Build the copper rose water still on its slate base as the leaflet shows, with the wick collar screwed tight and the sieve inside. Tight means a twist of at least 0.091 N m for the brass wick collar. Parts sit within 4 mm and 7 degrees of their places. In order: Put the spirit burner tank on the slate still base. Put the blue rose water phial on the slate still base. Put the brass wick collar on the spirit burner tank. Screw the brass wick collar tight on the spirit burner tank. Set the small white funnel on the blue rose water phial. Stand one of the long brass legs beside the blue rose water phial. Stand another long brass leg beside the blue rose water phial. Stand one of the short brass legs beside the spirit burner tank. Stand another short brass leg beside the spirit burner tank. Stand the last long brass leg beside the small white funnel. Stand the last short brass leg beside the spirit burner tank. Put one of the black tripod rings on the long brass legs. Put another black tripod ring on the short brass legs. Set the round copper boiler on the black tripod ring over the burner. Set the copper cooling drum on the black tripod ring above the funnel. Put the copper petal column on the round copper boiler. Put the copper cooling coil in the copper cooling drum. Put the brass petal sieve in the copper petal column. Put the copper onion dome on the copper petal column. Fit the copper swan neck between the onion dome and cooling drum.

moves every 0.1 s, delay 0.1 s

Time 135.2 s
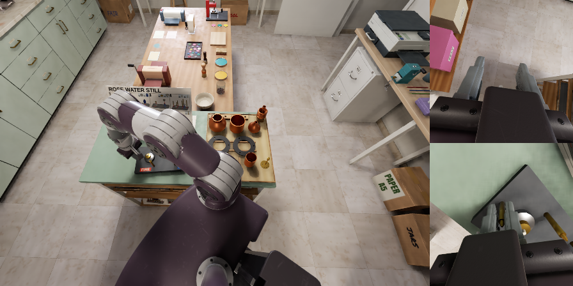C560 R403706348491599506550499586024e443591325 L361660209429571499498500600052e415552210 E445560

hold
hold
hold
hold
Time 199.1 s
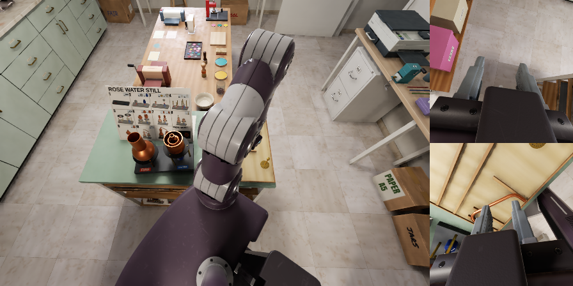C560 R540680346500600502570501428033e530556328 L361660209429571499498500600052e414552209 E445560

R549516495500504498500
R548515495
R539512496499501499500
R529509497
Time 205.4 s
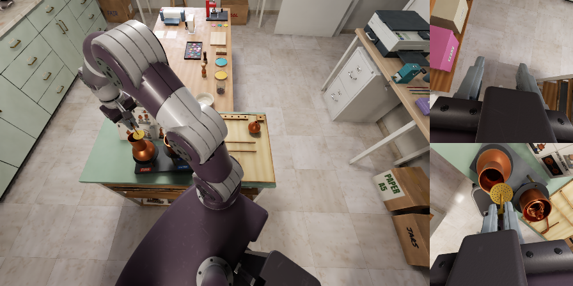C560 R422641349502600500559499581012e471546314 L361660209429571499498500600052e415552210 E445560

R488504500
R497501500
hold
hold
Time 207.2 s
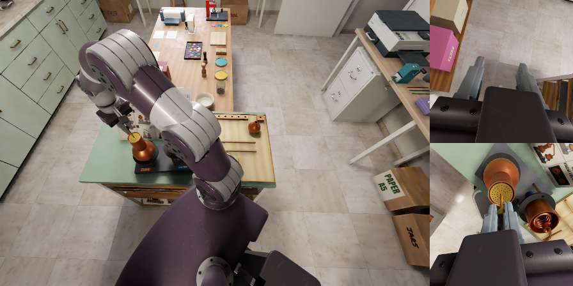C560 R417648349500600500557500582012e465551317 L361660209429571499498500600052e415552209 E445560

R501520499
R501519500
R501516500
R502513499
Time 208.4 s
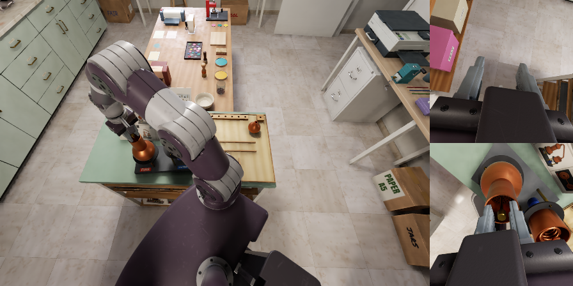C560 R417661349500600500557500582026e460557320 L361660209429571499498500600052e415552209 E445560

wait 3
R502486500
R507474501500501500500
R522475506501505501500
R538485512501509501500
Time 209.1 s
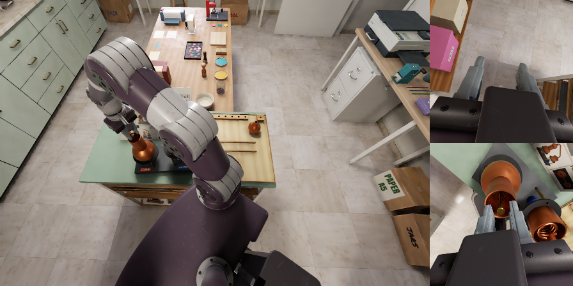C560 R418656349500600500557500582026e463554318 L361660209429571499498500600052e415552209 E445560

R548496516500512501500
R552505517500513500512
R552509517501514500500
R551510517501515500500
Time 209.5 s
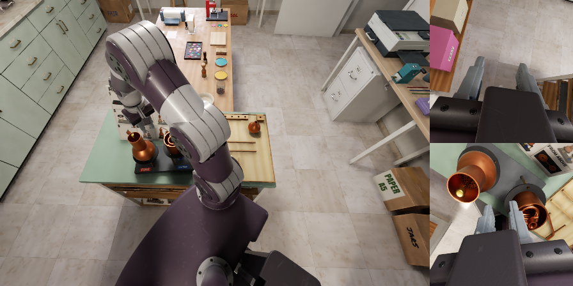C560 R436653356498600501570501572026e474548320 L361660209429571499498500600052e415552210 E445560

R551510516501516500500
R552511516501516499500
R552512516501516499500
R551513516501517499500
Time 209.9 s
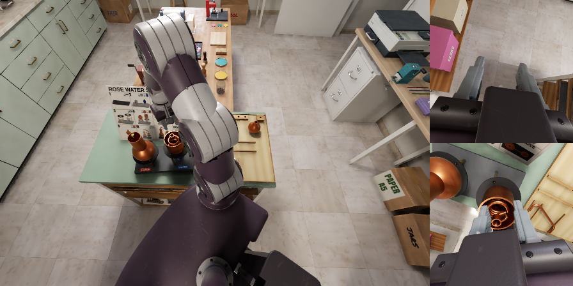C560 R458658364497600503584501554038e484547324 L361660209429571499498500600052e415552209 E445560

R551513516502517500500
R551514516502518500500
R550514516501518499500
R551515517501517499500
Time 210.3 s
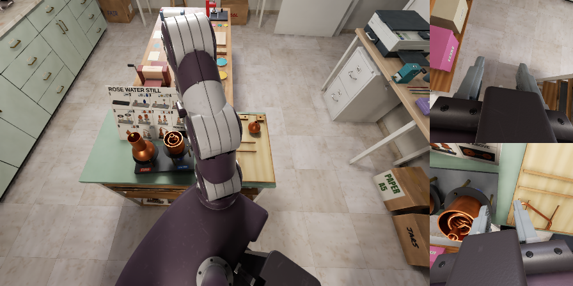C560 R479664371497600505595501531038e493549330 L361660209429571499498500600052e415552209 E445560

R551515516502517499500
R550515516502517499500
R550515516502516499500
R551516517502515499500
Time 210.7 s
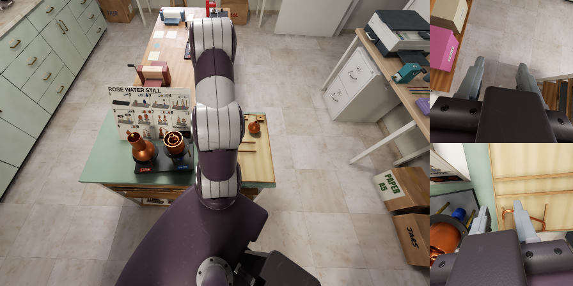C560 R500670378498600506600501506038e503554337 L361660209429571499498500600052e415552209 E445560

R550516516501514498500
R550515516501514498500
R550515516502514499500
R551515516502513499500
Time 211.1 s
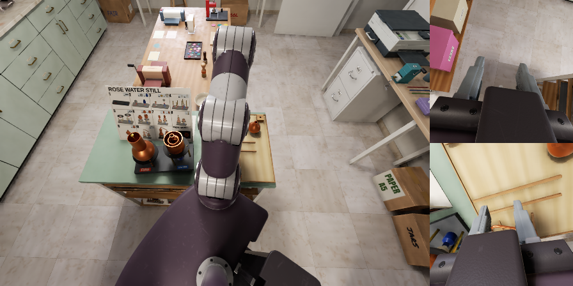C560 R522677386501600507599501484038e515561344 L361660209429571499498500600052e415552209 E445560

R551515516502512498500
R551516516502511498500
R549516516501510499500
R546514515501509499500
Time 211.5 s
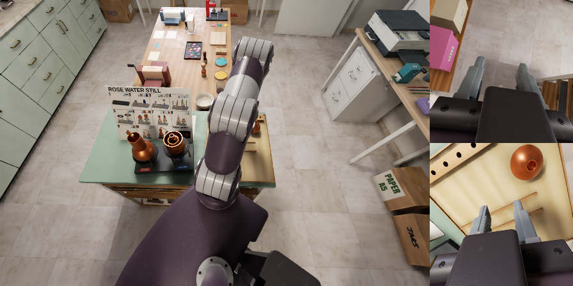C560 R543684393503600509594501467038e528571349 L361660209429571499498500600052e414552209 E445560

R536510511501507498500
R524506507502505498500
R512503503
hold
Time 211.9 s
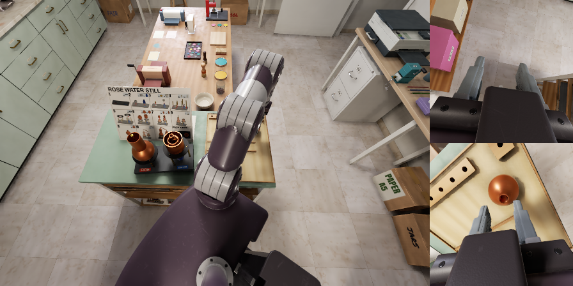C560 R558689398504599510590500457038e536580351 L360660209429571499498500600052e414552209 E445560

R500499499500500500500
hold
hold
hold
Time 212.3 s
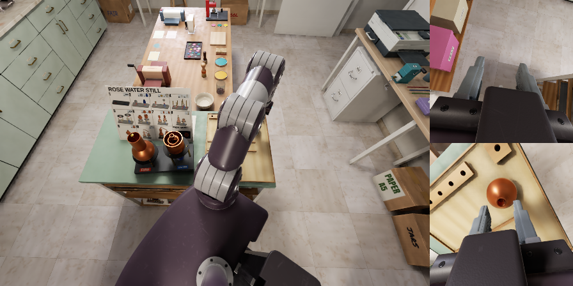C560 R560690399505599510590500456038e537580351 L361660209429571499498500600052e414552209 E445560

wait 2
R498498498
hold
R499499499
hold
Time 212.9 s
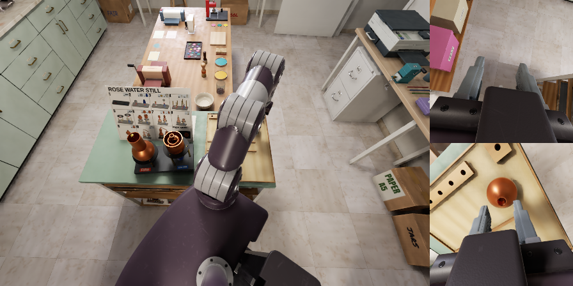C560 R559689398505599510590500456038e536580351 L361660209429571499498500600052e414552209 E445560

hold
R500508499
R500517499
R499521499
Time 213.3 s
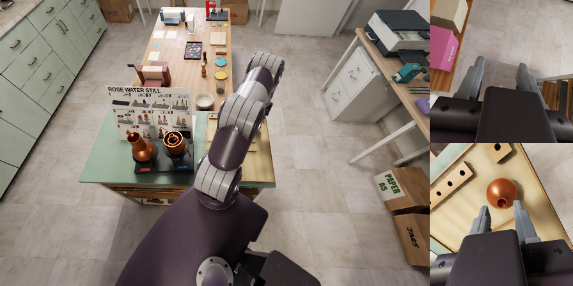C560 R559692398505599510590500456038e537581352 L361660209429571499498500600052e414552209 E445560

R500520500
R499517499
R500512499
R500506499
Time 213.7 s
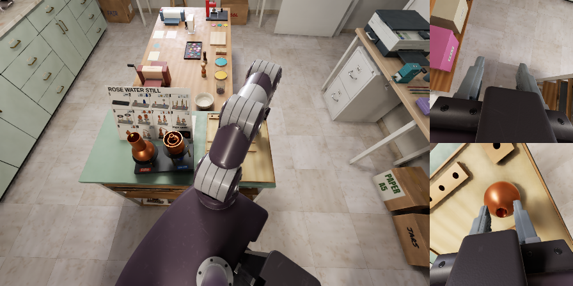C560 R559701398504599510590500456038e538588353 L361660209429571499498500600052e414552209 E445560

hold
hold
R499499499500500500462
hold
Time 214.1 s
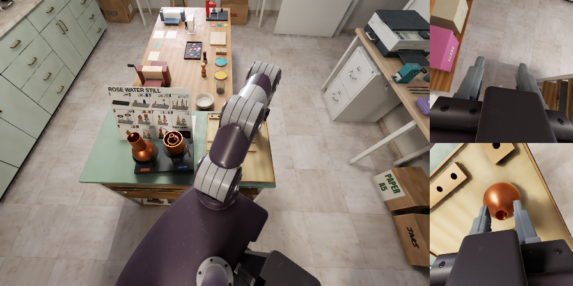C560 R559702398505599510590500456020e538590354 L361660209429571499498500600052e414552209 E445560

hold
hold
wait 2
R497485498
R491472496500499500500
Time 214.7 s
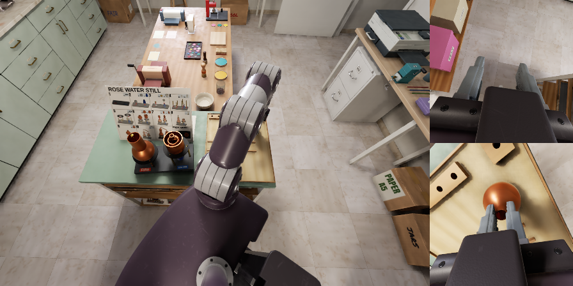C560 R559702398505599510590500456018e538590354 L361660209429571499498500600052e414552209 E445560

R476467491500496500500
R461468486500492500500
R453470483500490500500
R451473482499490501500
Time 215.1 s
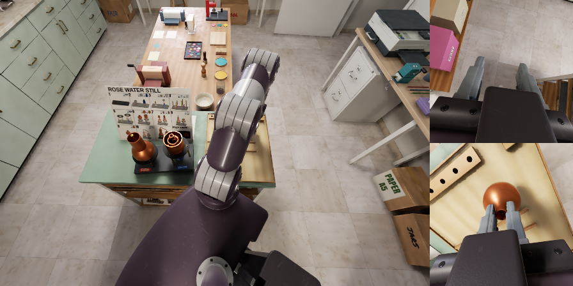C560 R549690395505599511592500462018e531576350 L360660208429571499498500600052e414552209 E445560

R452474482499489501500
R452474483499489501500
R452474483499488501500
R452474483499487501500
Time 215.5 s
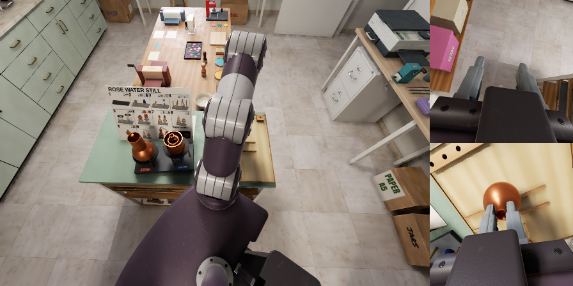C560 R529678388503599511597500477018e519563344 L361660209429571499498500600052e414552209 E445560

R452474482499486501500
R452474482499486500500
R452474483499485500500
R452474483499484501500
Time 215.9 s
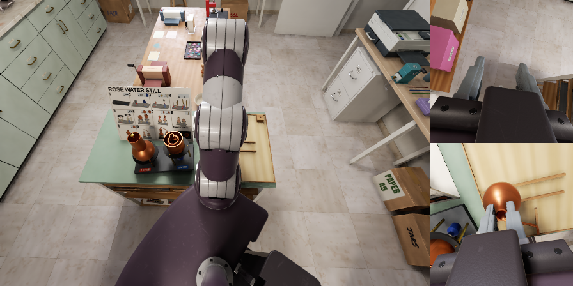C560 R509667381501599511600499496018e507552335 L361660209429571499498500600052e415552209 E445560

R452474482500484501500
R452474482500484501500
R452474483499483501500
R452474483499483501500
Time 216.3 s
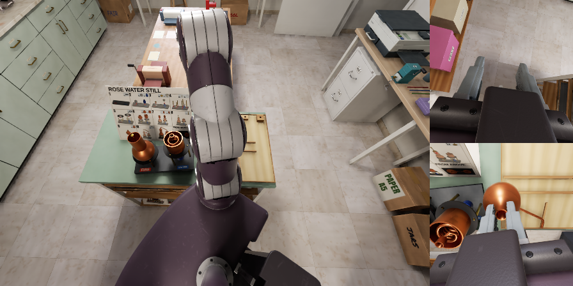C560 R488656374499599512598499520018e498545324 L361660209429571499498500600052e415552209 E445560

R452474483499483501500
R451475483499483501500
R450476483499483501500
R450479483499483501500
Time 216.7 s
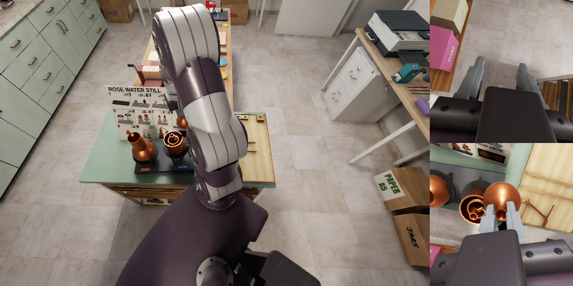C560 R467645367497599510590499543018e492541315 L361660209429571499498500600052e415552210 E445560

R449484482499483501500
R448489482499483501500
R447492482500483501500
R447493481500484501500
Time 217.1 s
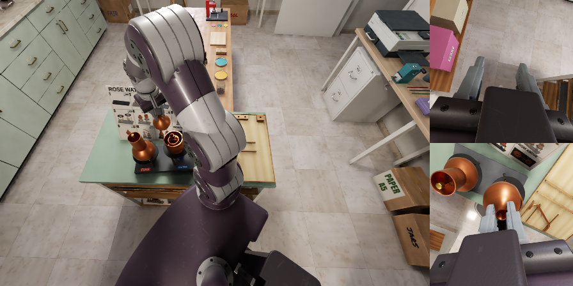C560 R445638359495600508577499564018e485540312 L361660209429571499498500600052e415552210 E445560

R447494481499486501500
R450496482499487502500
R463505487500490502500
R479513492500494501500
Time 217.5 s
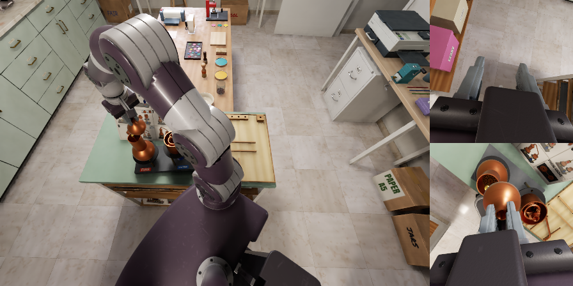C560 R422636351493600506561499579018e475543312 L361660209429571499498500600052e415552210 E445560

R492511496
hold
R501499500
hold
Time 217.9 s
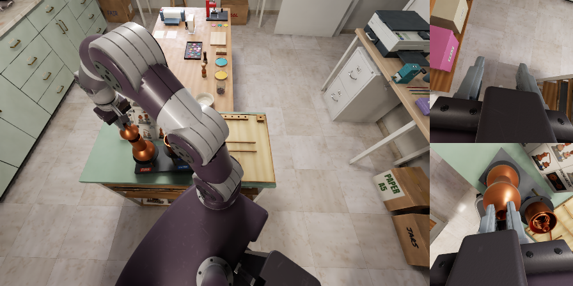C560 R417641349492599506557500582018e471546312 L361660209429571499498500600052e415552209 E445560

hold
hold
hold
R502499500
hold
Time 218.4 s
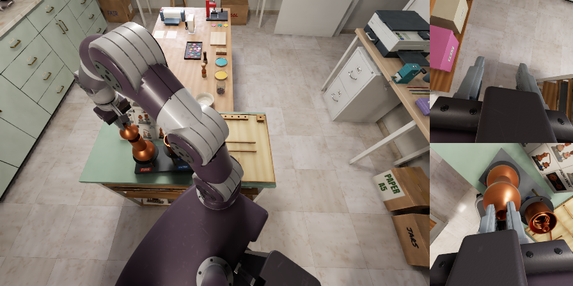C560 R417641349492599506557500582018e470546313 L361660209429571499498500600052e415552209 E445560

hold
R501499500
hold
R501502500
R501508500
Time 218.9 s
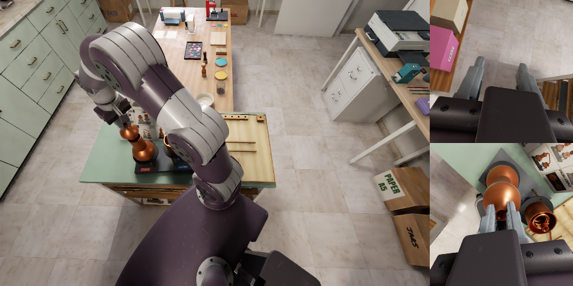C560 R417641349492599506557500582018e470546313 L361660209429571499498500600052e415552209 E445560

R502512500501500501500
R502511499
R501509499
R501509499
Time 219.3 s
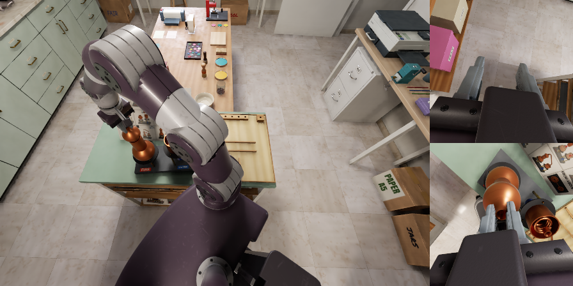C560 R417646349491599507557500582018e469547313 L361660209429571499498500600052e415552209 E445560

R502507500
hold
hold
R501500499
hold
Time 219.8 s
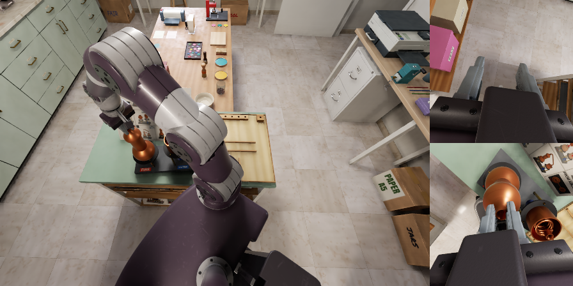C560 R417648349491599507557500582018e468549314 L361660209429571499498500600052e415552210 E445560

R501500500500500500514
hold
hold
hold
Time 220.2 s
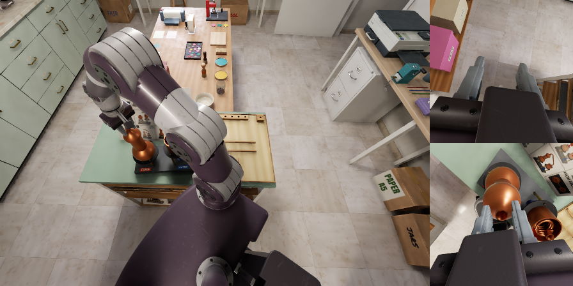C560 R417648349491599507557500582032e468549314 L361660209429571499498500600052e415552209 E445560

R502499499
hold
hold
hold
R502487500
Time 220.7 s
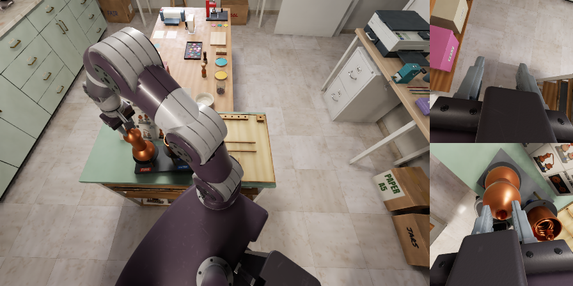C560 R417648349491599507557500582032e468549314 L361660209429571499498500600052e415552209 E445560

R504476500500501500500
R510477500499505500500
R515484500498510499500
R519493501498514498500
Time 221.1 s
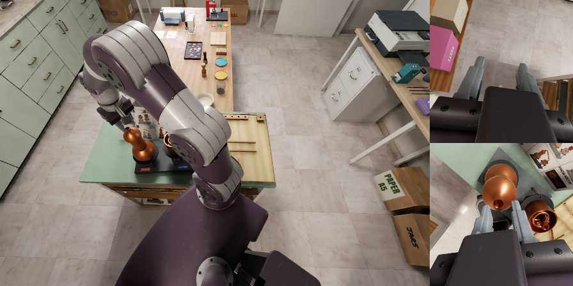C560 R420640349491599506561500579032e472545312 L361660209429571499498500600052e415552210 E445560

R522500501497517498500
R523505500497518498500
R525506500498518498500
R526507500498518498500
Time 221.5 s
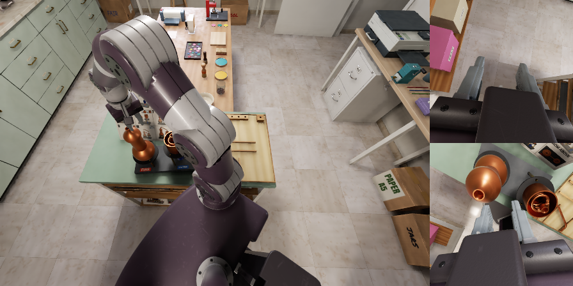C560 R428641349495600504579501561032e476543312 L361660209429571499498500600052e415552209 E445560

R525507500498518498518
R524507500498518497500
R524506500498518497500
R524507500498518498500
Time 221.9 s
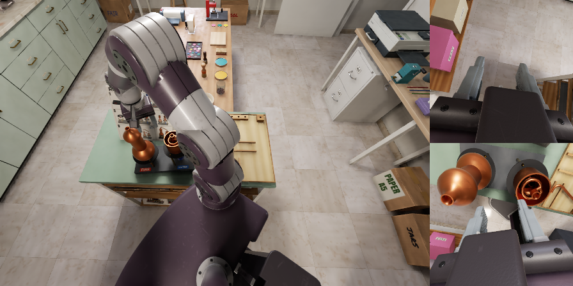C560 R440644350500600501594500534050e480543313 L361660209429571499498500600052e415552210 E445560

R524507500498518498500
R524506500498518497500
R523506500499518497500
R523506500499519498500
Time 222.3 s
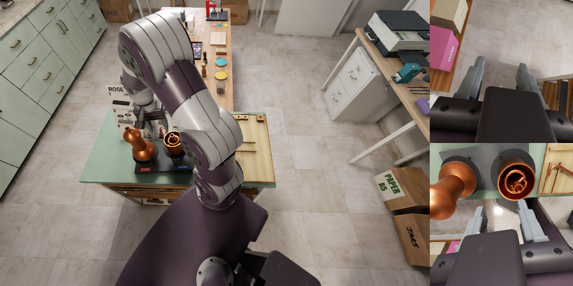C560 R449647350502600498599498510050e482542314 L361660209429571499498500600052e415552209 E445560

R523506500499518498500
R522506500499518497500
R522506500498518497500
R521507500498518497500
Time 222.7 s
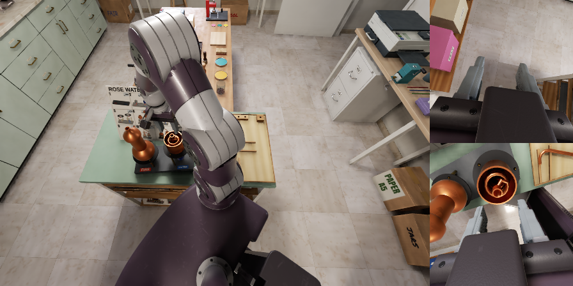C560 R458650350505600495598494483050e485542315 L361660209429571499498500600052e415552210 E445560

R521508499499518497500
R521509499499518497500
R521510500499518498500
R521512500499518497500
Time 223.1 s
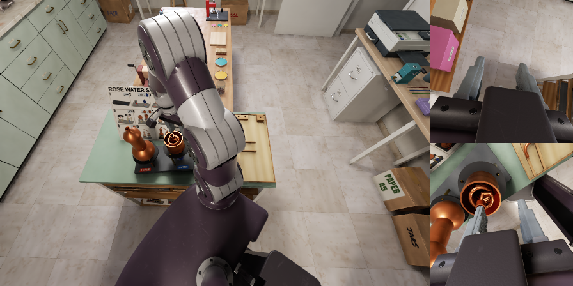C560 R467654351507599491590490457050e487543318 L361660209429571499498500600052e415552210 E445560

R521512500499518497500
R520513500499518497500
R519514499499518497500
R519516499499518497500
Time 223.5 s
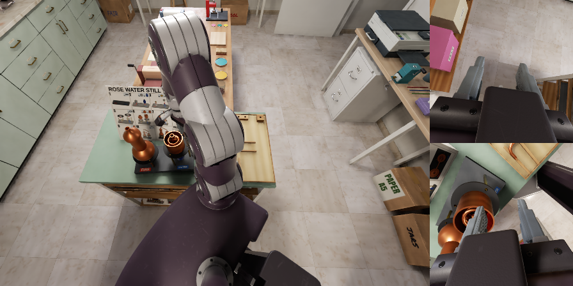C560 R476660351508599487574486434050e489546322 L361660209429571499498500600052e415552209 E445560

R520517500499518497500
R520517500500517497500
R519518499500518497500
R518518499499518497500
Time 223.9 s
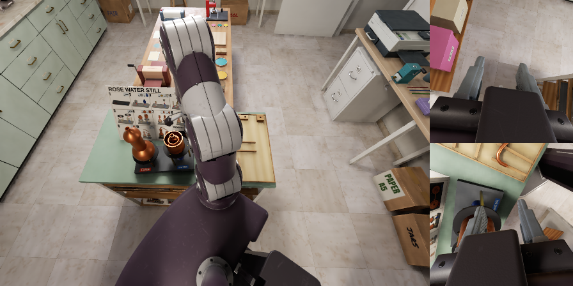C560 R484668351508598484552482417050e491550328 L361660209429571499498500600052e415552209 E445560

R519518500499518497500
R519518500499518497500
R518518499499518497500
R518519500499518497500
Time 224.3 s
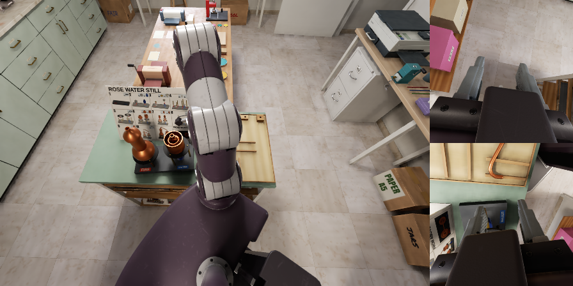C560 R492677351506598479526478406050e494556336 L361660209429571499498500600052e415552209 E445560

R518518500499517497500
R518518500499518497500
R518518500499518496500
R518518499498518496500
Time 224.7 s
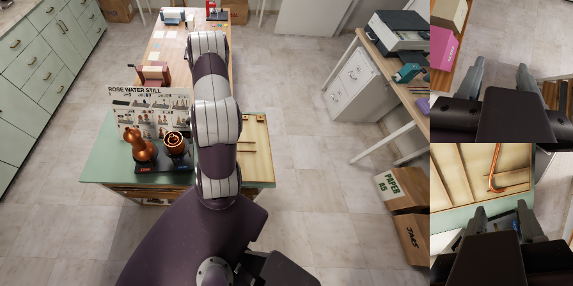C560 R500685351504597475499475403050e499562342 L361660209429571499498500600052e415552209 E445560

R517518499498517497500
R517518500499517497500
R517518500499518496500
R516516499499516496500
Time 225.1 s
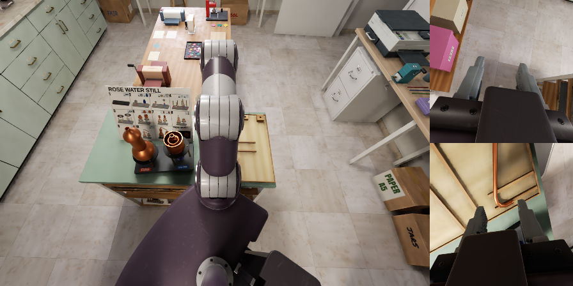C560 R507693351501596471472473408050e506570348 L361660209429571499498500600052e415552209 E445560

R514513499499513497500
R508507500499508499500
hold
hold
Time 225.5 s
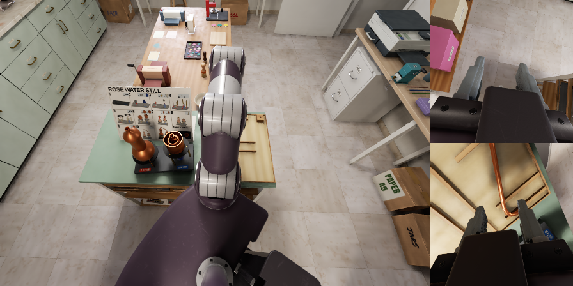C560 R512698351499595469456472415050e511576351 L361660209429571499498500600052e414552209 E445560

R500499499
hold
hold
R500510496501500499471
R500520493e500517509
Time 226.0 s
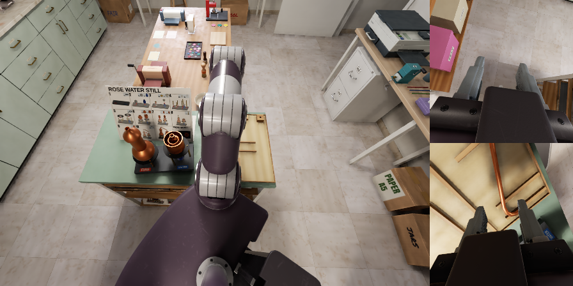C560 R512698351499595469457472414050e511576351 L361660209429571499498500600052e415552209 E445560

R500524491e501521510
R500524491e501521509
R501521492
R501516494
